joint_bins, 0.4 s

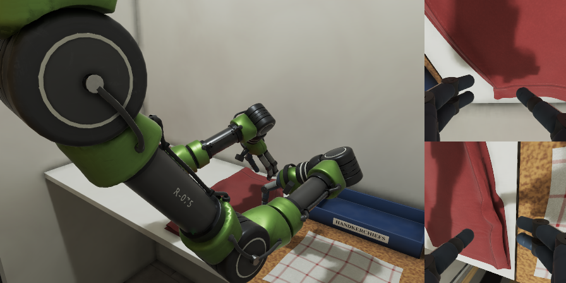R joints -11 30 72 66 -107 94, 578 27 94, -14 37 -92, 38 -83 -40, 54, tips 0 -36 146, 12 35 147, -12 35 147. L joints -4 28 82 -39 -96 -80, 704 247 97, 38 -3 -93, -11 99 -7, 53, tips 0 36 145, 12 -34 147, -12 -34 147. Torso joints 597. Base. Camera 48 -574 588, 46 82 -34, 87 -49 -1

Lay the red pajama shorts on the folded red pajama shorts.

117 136 122 110 137 131 113 128 128 128 128 128 128 128 128 128 136 113 153 127 109 118 114 128 128 128 128 127 128 128 127 128 128 128 128 128
